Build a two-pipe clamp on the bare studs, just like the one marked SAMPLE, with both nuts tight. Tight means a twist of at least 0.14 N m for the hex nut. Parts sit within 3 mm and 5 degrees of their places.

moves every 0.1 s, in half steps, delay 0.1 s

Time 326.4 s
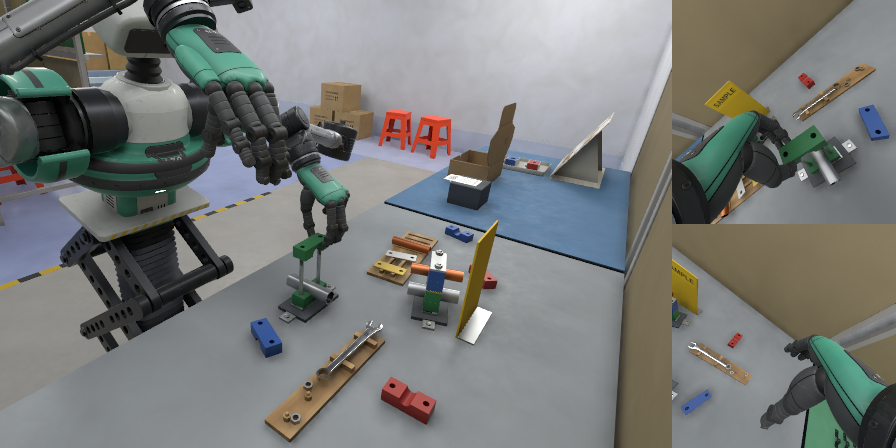C524 R478529360500600501581500441097t515488623i521606624m504606625r487607622l472604602e388525351 L500584420500600497422502563024t515474624i523434625m506435625r490457556l478458551e508559516

L498510499
L500506500
hold
hold
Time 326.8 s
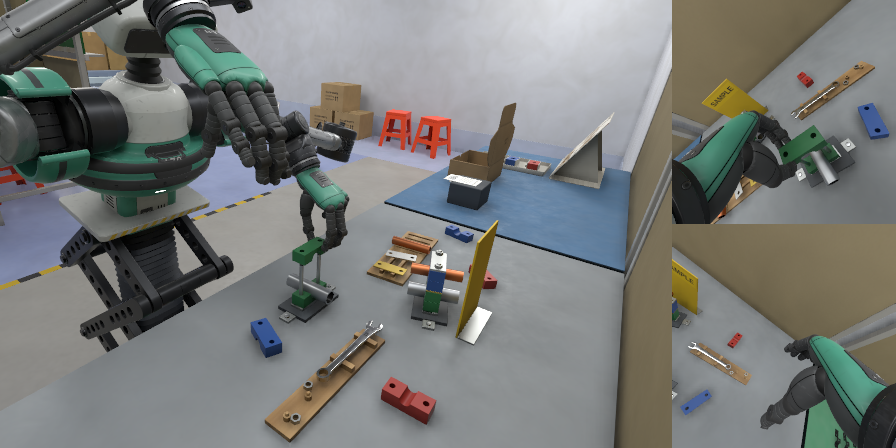C524 R478529360500600501581500441097t515488623i521606624m504606625r487607622l472604602e388525351 L500586420500600497422502563024t515474624i523434625m506435625r490457556l478458551e508560516

hold
L500506500
L499514502
L499518502t501477493m499512496
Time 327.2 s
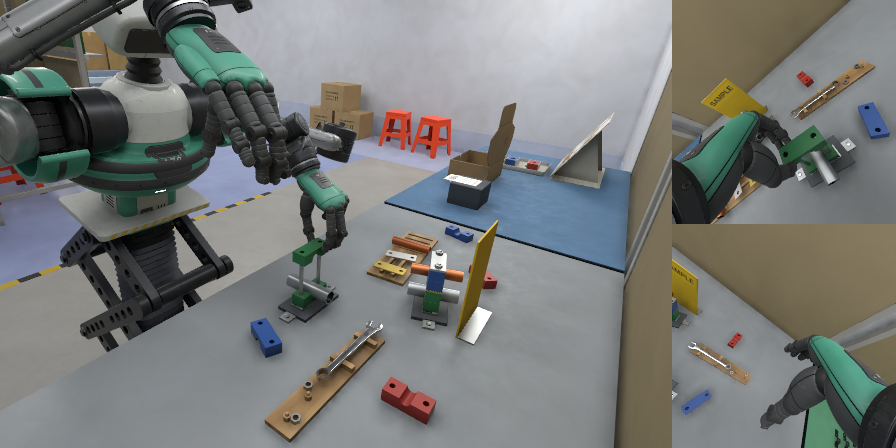C524 R478529360500600501581500441097t515488623i521606624m504606625r487607622l472604602e388525351 L500587420500600497422502563024t515474624i523434625m506435625r490457556l478458551e508560517

L500516500
L500510500
hold
hold
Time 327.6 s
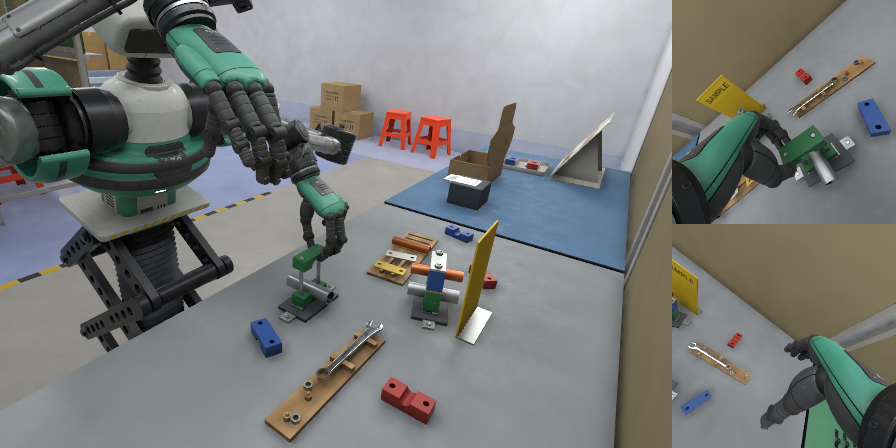C524 R478529360500600501581500441097t515488623i521606624m504606625r487607622l472604602e388525351 L500590420500600497422502563024t515474624i523434625m506435626r490457556l478458551e507561517

hold
L498510499510500493500
L497522497517500488500
L499536497
L500548500503500497500
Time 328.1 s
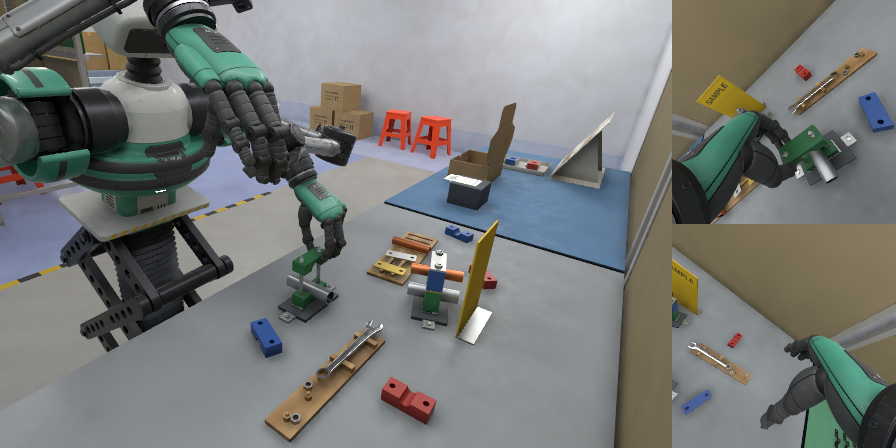C524 R478529360500600501581500441097t515488623i521606624m504606625r487607622l472604602e388525351 L500592420504600503422501563024t515474624i523434625m506435626r490457556l478458551e508562514

L501548503499500502500
L499540502497500503500
L501530503491500505500e496506524
L501522503488500508500
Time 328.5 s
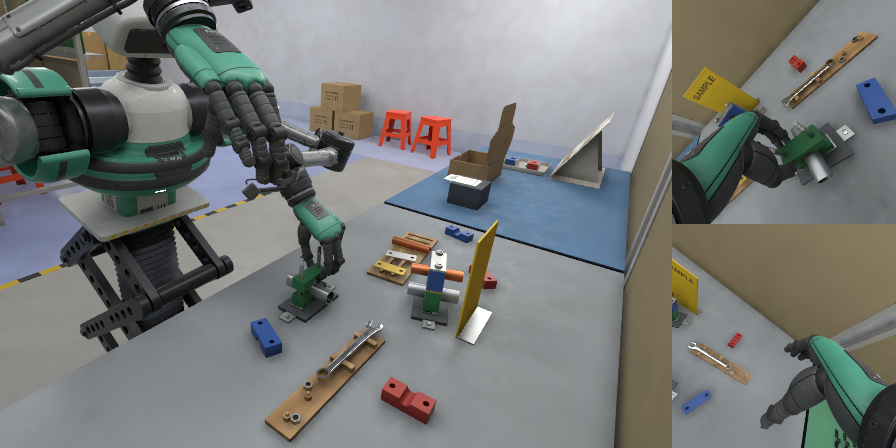C524 R478529360500600501581500441097t515488623i521606624m504606625r487607622l472604602e388525351 L500603420503600502422501563024t515474624i523434625m506435626r490457556l478458551e506566517

L501510503490500507500
hold
hold
hold
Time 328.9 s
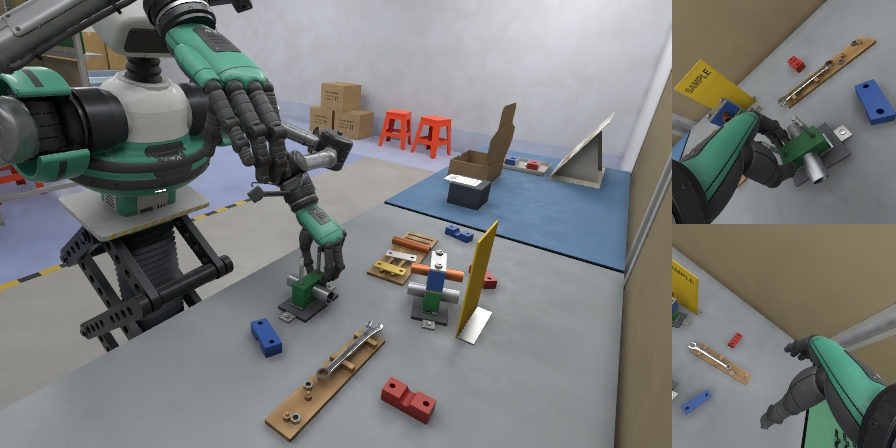C524 R478529360500600501581500441097t515488623i521606624m504606625r487607622l472604602e388525351 L500604420500600497422502563024t515474624i523434625m506435626r490457556l478458551e505566519

Lt500488497i500506498m500506498
Lt500499500i500500501m500500501
Lt500501500i500499500m500499500
Lt500501500i500498500m500498500
Lt500502499i500498499m500498499
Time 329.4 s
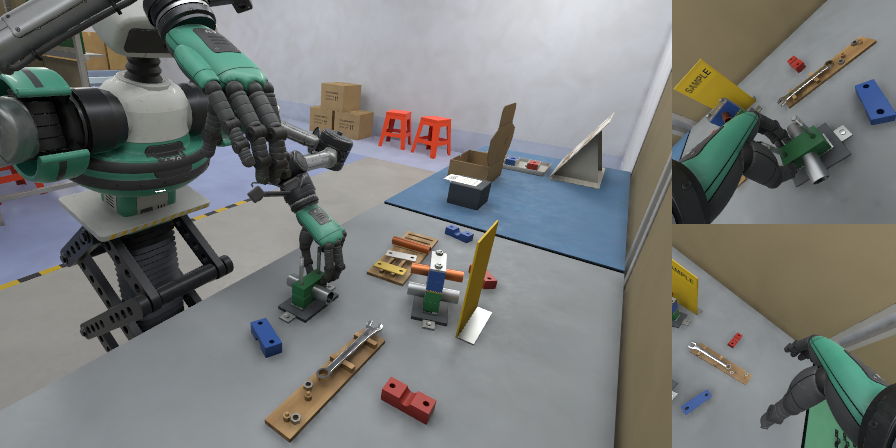C524 R478529360500600501581500441097t515488623i521606624m504606625r487607622l472604602e388525351 L500605420500600497422502563029t515476624i523433626m506433626r490457556l478458551e505566519

Lt500502500i500497500m500497500
Lt500507500i500492500m500491500r500502504l500501503
Lt500512500i500487500m500486499r500501504
Lt500516500i500484500m500484499r500502507l501502506
